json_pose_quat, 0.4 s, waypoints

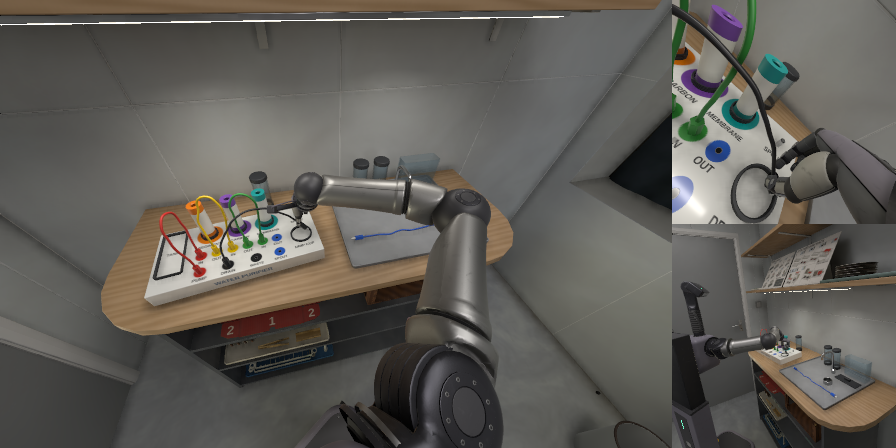R 541 -298 951, 6 12 -99, 88 -48 -1, 4, tips 12 27 105, 13 51 106, 5 37 63, -8 33 56. Base. Head -43 45. Camera 111 -57 1410, 52 -48 -70, -68 -74 0
{"arm": {"position": [0.541, -0.298, 0.951], "rotation": [0.036, -0.857, -0.511, -0.054], "gripper": 0.004, "thumb": [0.012, 0.027, 0.105], "index": [0.013, 0.051, 0.106], "middle": [0.005, 0.037, 0.063], "ring": [-0.008, 0.033, 0.056]}, "base": [0.000, 0.000, 0.000], "head": [-0.742, 0.780]}

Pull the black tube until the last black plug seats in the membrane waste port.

{"arm": {"position": [0.542, -0.297, 0.948], "rotation": [0.036, -0.859, -0.507, -0.055], "gripper": 0.000, "thumb": [0.013, 0.035, 0.105], "index": [0.015, 0.042, 0.106], "middle": [0.005, 0.036, 0.063], "ring": [-0.009, 0.033, 0.056]}}
